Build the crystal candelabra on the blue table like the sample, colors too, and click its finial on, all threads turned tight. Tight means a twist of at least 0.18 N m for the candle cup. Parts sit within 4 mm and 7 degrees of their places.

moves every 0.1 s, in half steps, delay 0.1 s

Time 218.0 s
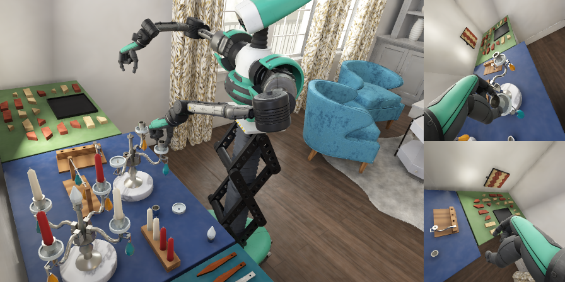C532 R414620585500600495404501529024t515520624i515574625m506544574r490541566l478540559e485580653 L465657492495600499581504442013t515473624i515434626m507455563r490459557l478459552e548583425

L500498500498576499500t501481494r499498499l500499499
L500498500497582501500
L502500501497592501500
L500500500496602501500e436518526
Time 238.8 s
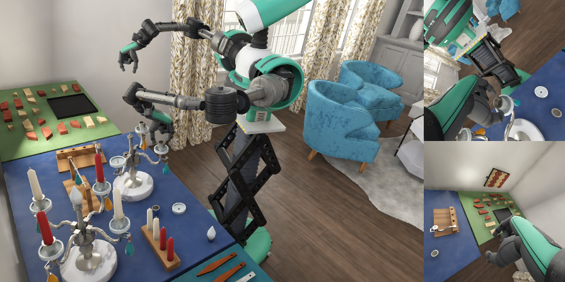C532 R414620585499600495404501529024t515520624i515574625m506544574r490541566l478540559e485580653 L465652492494600501412495452028t515483624i515424626m506456574r490460566l479460559e516591445

L500478481499494497500
L500486458497484497500e514490486
L492502432496468492500e522494480
L482520417497454490500
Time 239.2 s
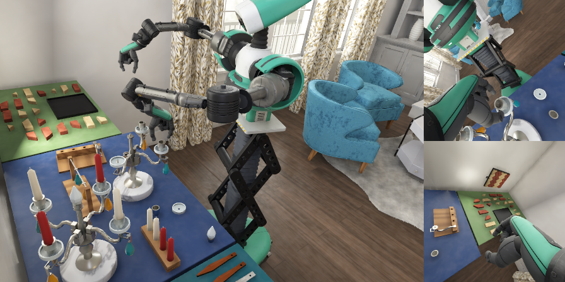C532 R414621585499600495404501529024t515520624i515574625m506544574r490541566l478540559e485580653 L465648488495600500415496448028t515483624i515424626m506456574r490460566l479460559e518589443

L476550417495446490500
L477574428493444491500
L479596444494442494500
L486606457495442496500e513542494
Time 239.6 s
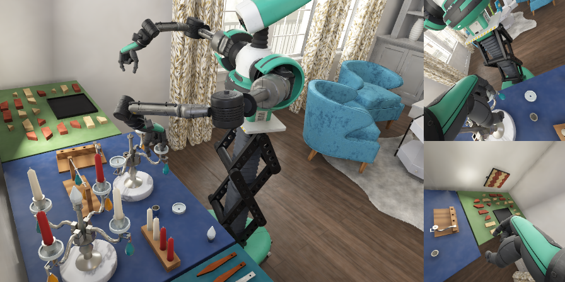C532 R414620585499600495404501529024t515520624i515574625m506544574r490541566l478540559e485580653 L462657472503600497437499422028t515483624i515424626m506456574r490460566l479460559e520593440

L493612466496442501500e519542490
L502614471497442503500e527544484
L508618477498442506500e541546480
L511618481499442508500e543546481
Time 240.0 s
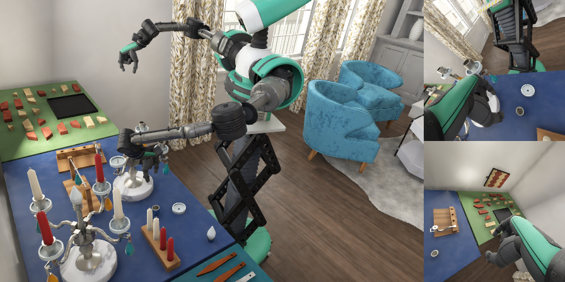C532 R414620585499600495404501529024t515520624i515574625m506544574r490541566l478540559e485580653 L460678465506600496473498404028t515483624i515424626m506456574r490460566l479460559e524602439

L514608486502446511500e545544482
L517594489502454511500e544538484
L515570495503466510500
L511546498502476507500
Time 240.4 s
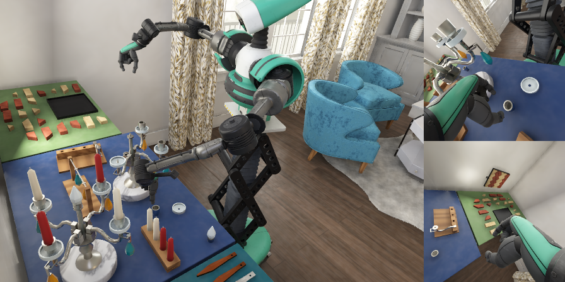C532 R414620585499600495404501529024t515520624i515574625m506544574r490541566l478540559e485580653 L462700461502600498509498400028t515483624i515424626m506456574r490460566l479460559e531610436

L504522499501486504500
hold
hold
hold
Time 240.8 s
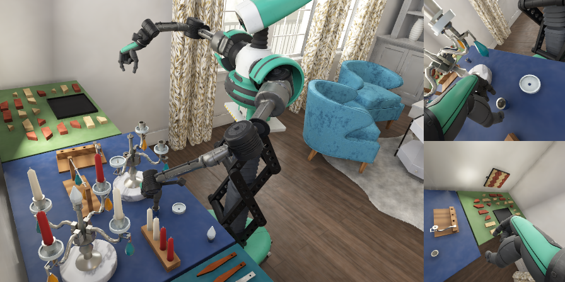C532 R414620585499600495404501529024t515520624i515574625m506544574r490541566l478540559e485580653 L463707460499600499521499402028t515483624i515424626m506456574r490460566l479460559e535613435

L500512500502502501500
L502526501
L501534503
L500530500
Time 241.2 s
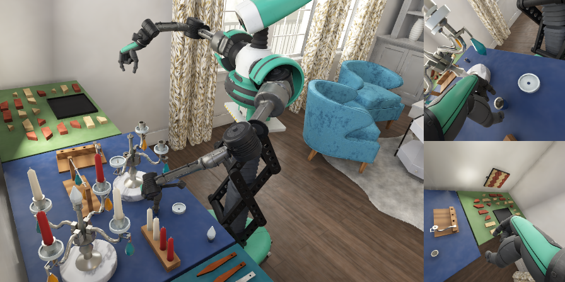C532 R414620585499600495404501529024t515520624i515574625m506544574r490541566l478540559e485580653 L463710461499600500520500402028t515483624i515424626m506456574r490460566l479460559e534615436

L500524500
L500516500
L499508502
L500502500
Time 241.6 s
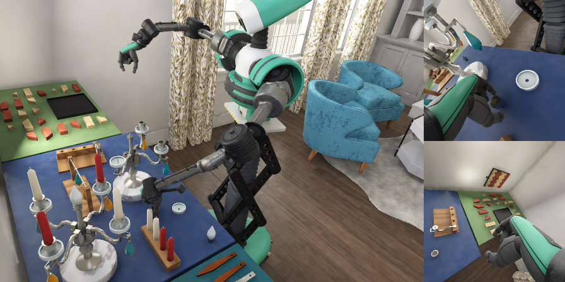C532 R414620585499600495404501529024t515520624i515574625m506544574r490541566l478540559e485580653 L463714461499600500520500402028t515483624i515424626m506456574r490460566l479460559e533618438

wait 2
Lt500494500i500506500
hold
Lt500495500i500506500
Lt500495500i500506500
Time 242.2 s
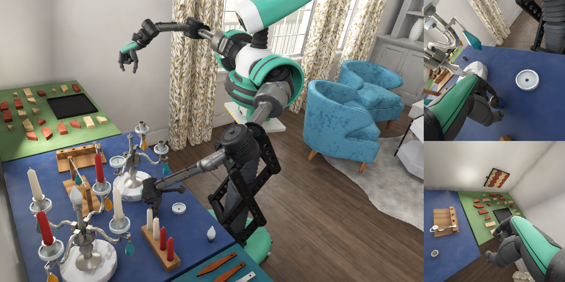C532 R414620585499600495404501529024t515520624i515574625m506544574r490541566l478540559e485580653 L463715461499600500520500402021t515479625i515428626m506456574r490460566l479460559e533619438

L500500500t500496500i500506500
Lt500496500i500506500
Lt500499499i500503499
Lt501493498i501509497m500500499r500500499
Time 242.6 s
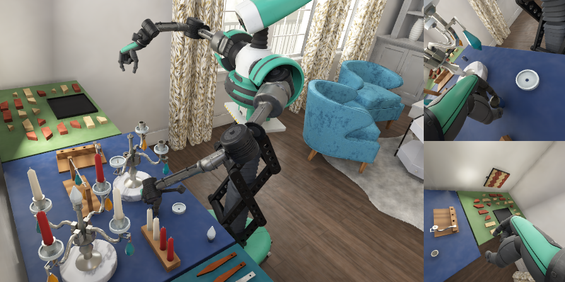C532 R414620585499600495404501529024t515520624i515574625m506544574r490541566l478540559e485580653 L463715461499600500520500402015t515475625i515433626m506456574r490460566l479460559e533619438

Lt501486497i502514496m500500497r500500497l500500497
Lt501481495i502517495
L500492500m500500497r500500497
L500482500m500500497r500500497l501499498
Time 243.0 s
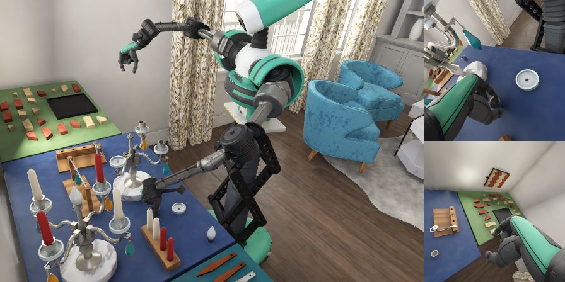C532 R414620585499600495404501529024t515520624i515574625m506544574r490541566l478540559e485580653 L463715461499600500520500402013t515474624i515435625m506456572r490460564l479460557e533619438

L500468500m500500497l501499498
L499458497m500500497r500500497l500499498e510470482
L498444493499494502500e518462474
L494428492501486504500m500500497r500499497l500500498e530454468
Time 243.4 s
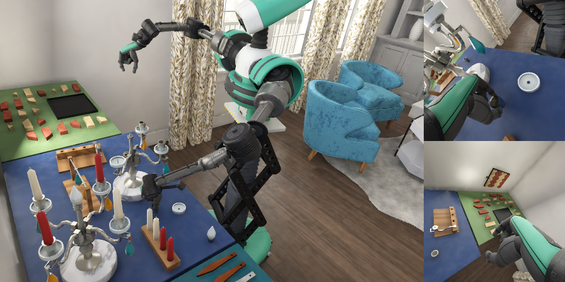C532 R414620585499600495404501529024t515520624i515574625m506544574r490541566l478540559e485580653 L463709460499600500520500402013t515473624i515435625m506456568r490460560l479459554e534615436

L491410490500478506500e542448464
L486394491499474508500i503517494m500500497r500499498l500499498e549442464
L481384493499472508500e545442469
L476382496502470507500
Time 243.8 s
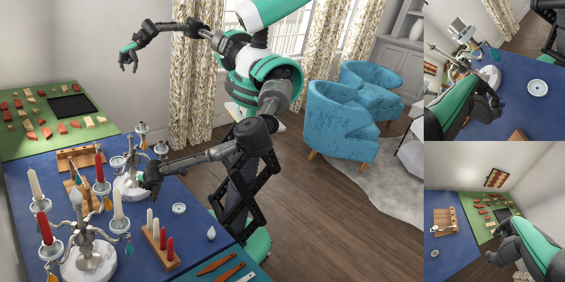C532 R414620585499600495404501529024t515520624i515574625m506544574r490541566l478540559e485580653 L461693458495600499533501405013t515473624i515435625m506456565r490459558l478459552e542605429

L468384499503470503500i503517495m500499498r499499499l500500499
L463386504504470501500
L452390509504472499500
L443396512505470498500r500498499e482460504
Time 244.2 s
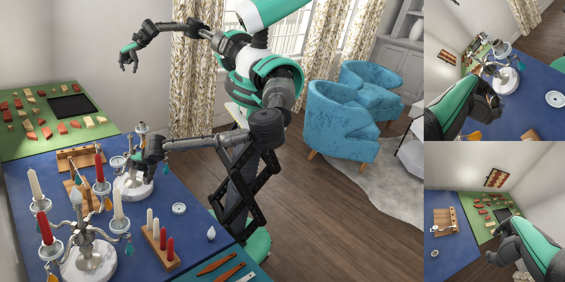C532 R414620585499600495404501529024t515520624i515574625m506544574r490541566l478540559e485580653 L455669458491600499551503414014t515473624i516435625m506455563r490458556l478458551e548596425

L430410518506470494500e459462513
L415428523507470492500e434466525
L414458527505474491500e425484533
L422488523503478492500e430496535
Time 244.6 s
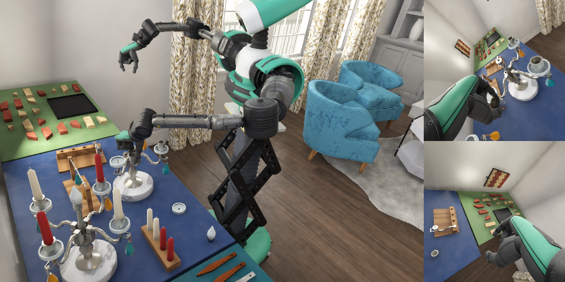C532 R415621585499600495404501529024t515520624i515574625m506544574r490541566l478540559e485580653 L442651462495600502568505427014t515473624i516435625m506455562r490457556l478458551e540589428

L443514516502484494500e447502530
L461520509501488496500e460506524
L480514503501492498500
L493512502
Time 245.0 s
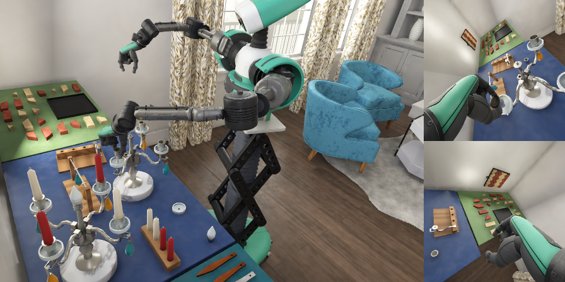C532 R414620585499600495404501529024t515520624i515574625m506544574r490541566l478540559e485580653 L430651465499600504576503435014t515473624i516435625m506455562r490457556l478458551e529589434

hold
Lt503483496
hold
hold
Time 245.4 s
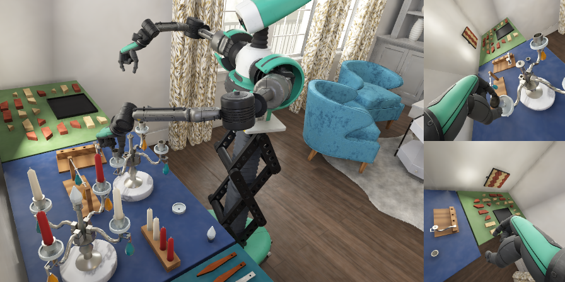C532 R414620585499600495404501529024t515520624i515574625m506544574r490541566l478540559e485580653 L429652466500600504578503437014t515473624i516435625m506455562r490457556l478458551e527589435

L502500501501500503500
L503504499
L503508499
L500508500
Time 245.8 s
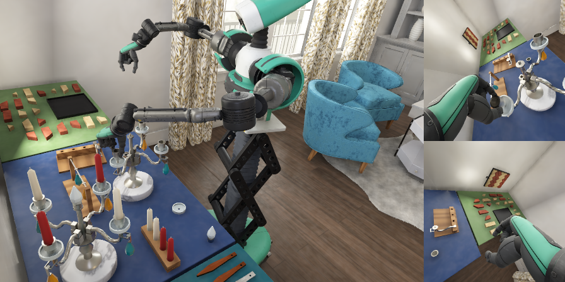C532 R414620585499600495404501529024t515520624i515574625m506544574r490541566l478540559e485580653 L429653466498600504577504437014t516473624i516435625m506455562r490457556l478458551e528590434

L499508502
L499508502
L502508501
L502506501
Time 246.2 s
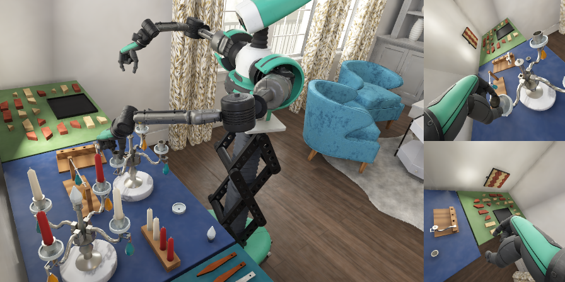C532 R414620585499600495404501529024t515520624i515574625m506544574r490541566l478540559e485580653 L429655466499600504577504437014t516473624i516435625m506455562r490457556l478458551e528591435

L500504500
hold
hold
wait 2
L502500501502512501500t501481494i502518494
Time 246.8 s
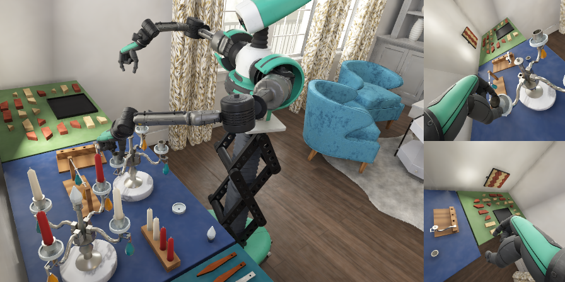C532 R414620585499600495404501529024t515520624i515574625m506544574r490541566l478540559e485580653 L429656466499600504577504437014t516474624i516435625m506455562r490457556l478458551e528591435

L502500501502526501500t501480494i502519494
L500500500499550502500
L499500502499566502500i503520494
L499500502501552503500
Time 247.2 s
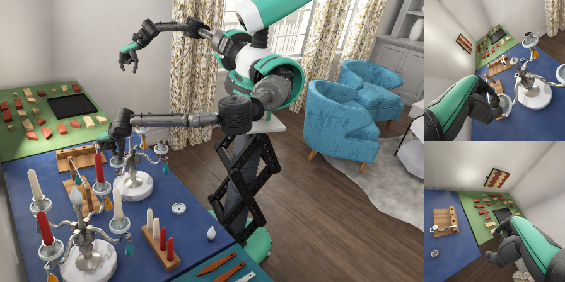C532 R415620585499600495404501529024t515520624i515574625m506544574r490541566l478540559e485580653 L429656465499600505566504425013t516473624i515434625m506455562r490457556l478458551e525594437

L499500502502532501500
L502500501499536502500
L502500501499554502500
L501500503499554502500
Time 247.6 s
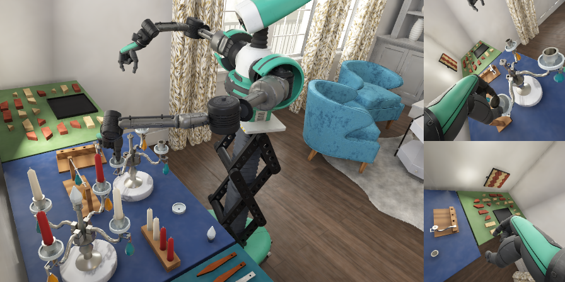C532 R414620585499600495404501529024t515520624i515574625m506544574r490541566l478540559e485580653 L429656466499600505539505408013t516473624i515434626m506455562r490457556l478458551e518598443

L499500504499540502500
L499500502499522502500
hold
hold
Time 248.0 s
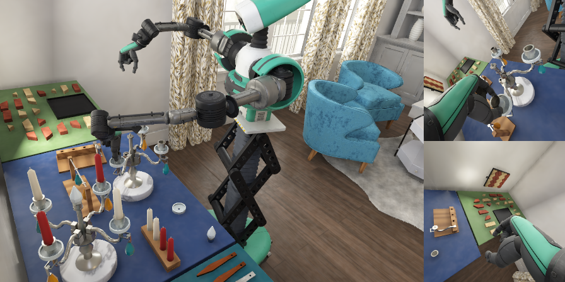C532 R414621585500600495404501529024t515520624i515574625m506544574r490541566l478540559e485580653 L429656466499600505511506401013t516473624i515435626m506455562r490457556l478458551e509599454

hold
hold
Lt500480494
L500502500499496497500t500490497i502510497
L500502500499488497500t501500500i500500501e510490484
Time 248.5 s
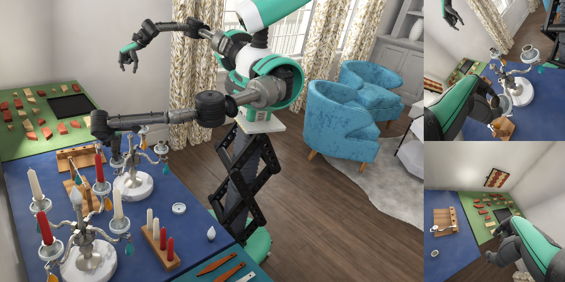C532 R414620585499600495404501529024t515520624i515574625m506544574r490541566l478540559e485580653 L429656466499600505510505401013t516473624i515435626m506455562r490457556l478458551e509599454

L500500500498472499500t500501500i500499500
L500500500501448498500t500501500i500498500
L501500498501424498500t500501500i500498499
L501498498501404498500t501501500i500497500
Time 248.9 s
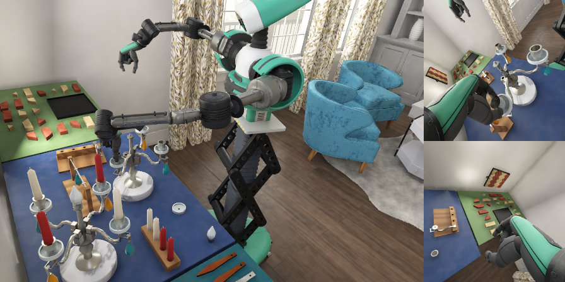C532 R414621585500600495404501529024t515520624i515574625m506544574r490541566l478540559e485580653 L429656466500600504529504404017t515476625i515433626m506455562r490457556l478458551e514597447

L502496501501400498500t500503500i500496500m500501504r500502504l500501503e578460436
L501496503501406498500t500501500m500501506r500501503
Re500500500 L499496502501416498500m500500506r500502507l501502506e529434483
L499498502501424498500t499499500m500500506r500501504l501501503
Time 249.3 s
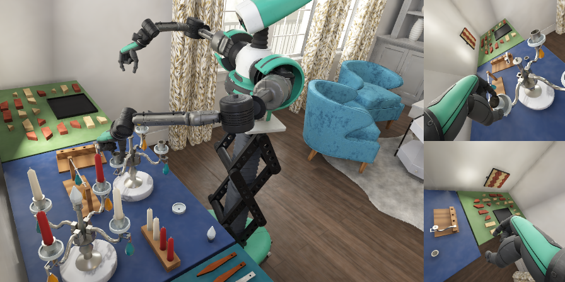C532 R415620585499600495404501529024t515520624i515574625m506544574r490541566l478540559e485580653 L429656466499600504581503441021t516478624i515429626m506456566r490458558l478459553e528590435

L498498499501430498500m500500506r500500504l500500503
L500500500501432498500m500501504r500500502l500500502e493450513
L500500500501430496500m500500502r500500502e493482508
L500500500499422496500m500500501r500500502l501500501e490512505
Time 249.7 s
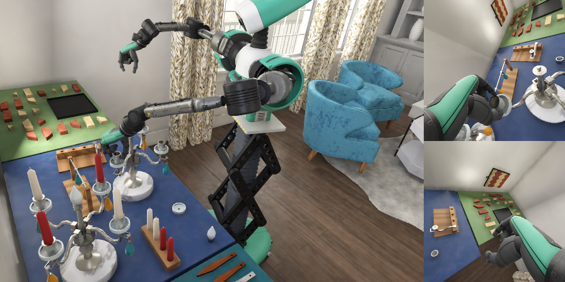C532 R414620585499600495404501529024t515520624i515574625m506544574r490541566l478540559e485580653 L429656466498600504599502486020t515477624i515428626m506457573r490459564l478460557e529578435

L498496499499414497500r500500502l501500501e480522510
L498498499499402497500r500501501
L498498499499394497500r500501501
L498498499498388495500l500501501e433502559
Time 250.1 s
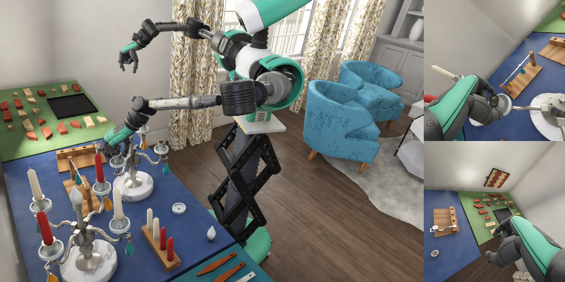C532 R415620585499600495404501529024t515520624i515574625m506544574r490541566l478540559e485580653 L429656466499600504591499542020t515477624i515428626m506457574r490459566l479460559e525580437

L500500500498388493500
L500500500500386494500e428514578
L502502501500386494500
L502500501498388493500e435524594
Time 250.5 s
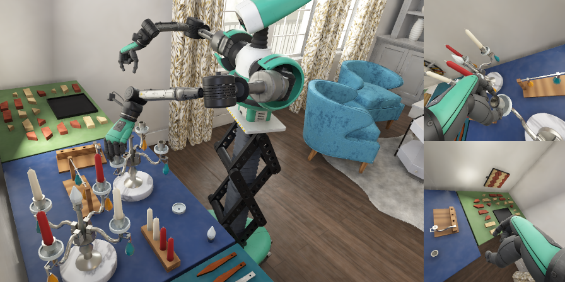C532 R414620585499600495404501529024t515520624i515574625m506544574r490541566l478540559e485580653 L429656466498600504537497593020t515477624i515428626m506457574r490460566l479461560e512582449

L503500503500390494500
L501498503499408496500
L503502503499434496500
L502500501501464498500
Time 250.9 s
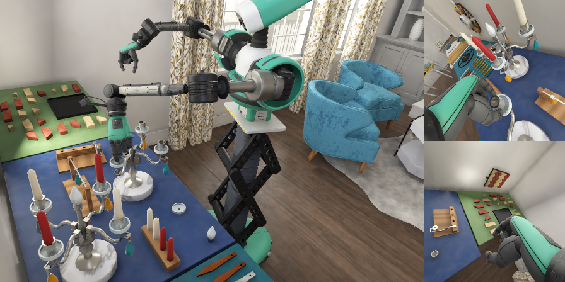C532 R414620585499600495404501529024t515520624i515574625m506544574r490541566l478540559e485580653 L429656466499600503465496594020t515477624i515428626m506457574r490460566l479461560e501588467

hold
L503500499500498500500
hold
hold
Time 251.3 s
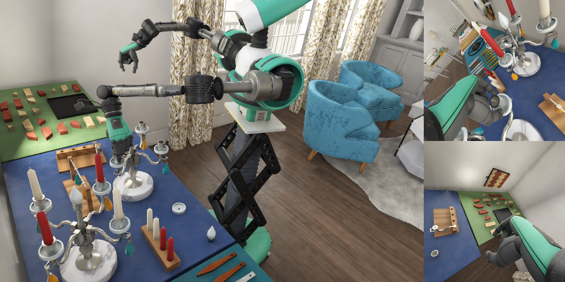C532 R414620585499600495404501529024t515520624i515574625m506544574r490541566l478540559e485580653 L429656466499600504450496587020t515477624i515428626m506457574r490460566l479461560e499591472

L498498499500502500500t500495500i500506500
L498498499500504500500
L498498499500504500500t500495500i500507500
L500498500502506501500t500499499i500503499
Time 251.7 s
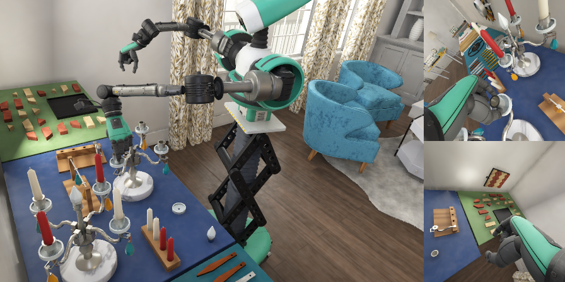C532 R414620585499600495404501529024t515520624i515574625m506544574r490541566l478540559e485580653 L429656466499600503451497587015t515475625i515432626m506457574r490460566l479461560e499591472

Lt501491498i501510497m500500499r500500498l500499499
L500498500500506500500t501484496i502517495m500500497r500500497l501500497
L500498500499514502500t502479494i503520494r500500497l501500497
L500498500499528502500m500500497r500500497l501499497e510480472
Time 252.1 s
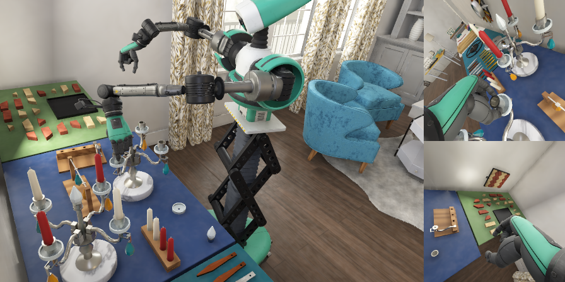C532 R414620585499600495404501529024t515520624i515574625m506544574r490541566l478540559e485580653 L429656466500600504454496589013t515474624i515434625m506457573r490460565l479461558e500590471

L500498500501552503500t501479494i503520494m500500497r500500497l501499497
L500498500501574503500m500500497r500500497
L501498498501594504500m500500497r500500497l500500498e547460421
L501498498501606504500
